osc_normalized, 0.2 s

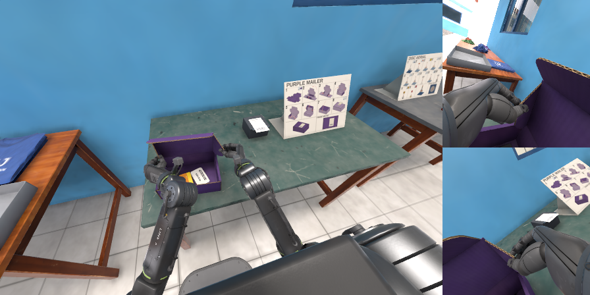R 492 -131 951, 71 63 -32, 66 -75 0, 0, tips 13 31 104, 18 42 104, 3 44 105, -10 43 102, -23 42 91. L 507 103 947, 91 -14 -40, -18 -98 -8, 0, tips 24 -36 103, 20 -46 107, 2 -41 103, -10 -35 101, -22 -38 91. Base. Camera 128 -22 1374, 65 -19 -74, -27 -96 0

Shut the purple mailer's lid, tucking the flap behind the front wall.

[0.027, 0.037, -0.008, -0.005, 0.022, -0.141, 1.00, 0.000, 0.000, 0.000, 0.000, 0.000, 0.000, 0.000, 0.000, 0.000, 0.000, 0.000, 0.000, 0.000, 0.000, 0.000, 0.002, -0.004, 0.002, -0.039, -0.004, -0.037, 1.00, 0.000, 0.000, 0.000, -0.002, 0.004, -0.006, 0.000, 0.000, 0.000, 0.000, 0.000, 0.000, 0.000, 0.000, 0.000, 0.000, 0.000, 0.000]
